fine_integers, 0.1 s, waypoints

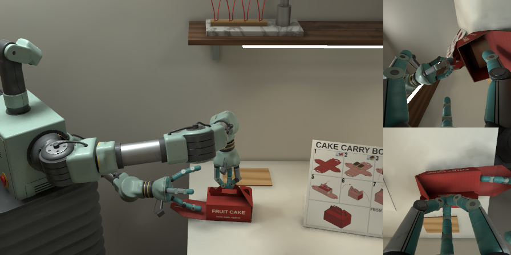R 598 -291 121, 6 -8 -100, -18 98 -9, 0, tips 0 -6 145, 6 2 144, -9 5 146. L 504 -222 107, 65 -75 13, 8 -10 -99, 142, tips 0 82 147, 71 -41 147, -71 -41 147. Base. Camera -366 -1282 1102, 55 68 -48, 78 -63 0
59811,-29053,12150,-2854,30722,-1293,0,0,-639,14544,648,180,14373,-941,503,14553,50359,-22173,10691,-6285,16762,-19037,14210,0,8208,14667,7107,-4061,14662,-7137,-4120,14688,0,0,0

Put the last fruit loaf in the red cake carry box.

59617,-28925,12427,-2820,30446,-1610,447,0,854,13655,-953,-606,13275,941,-794,13176,50254,-22262,10809,-6387,16873,-19111,14210,0,8199,14672,7105,-4090,14689,-6948,-4030,14658,19,-32,-3
